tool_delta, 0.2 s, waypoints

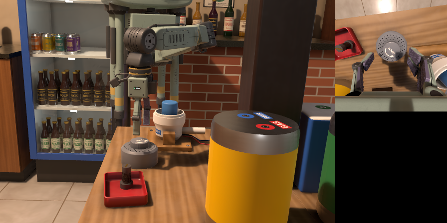R -72 312 948, 0 100 0, 10 0 100, 85. Camera 427, 1 27 96, 100 -3 0

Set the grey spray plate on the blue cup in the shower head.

R499501518500500500489
